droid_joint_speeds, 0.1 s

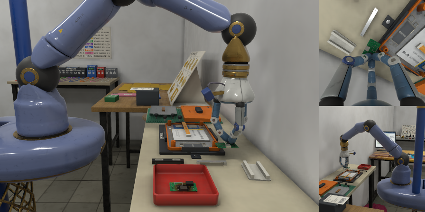R joints -2 40 -24 81 18 62 -120, 582 -131 850, 1 0 -100, -8 100 0, 1, tips 0 -9 145, 7 5 146, -7 4 145. Torso joints 424. Base. Camera 398 -673 1047, 1 98 -22, 100 -1 1

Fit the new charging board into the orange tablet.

[-0.24, -0.36, -0.08, 0.63, -0.08, -0.25, 0.28, 1.00, 0.000, 0.000, 0.000, 0.000, 0.000, 0.000, 0.000, 0.000, 0.000, 0.000, 0.000, 0.000, 0.00]
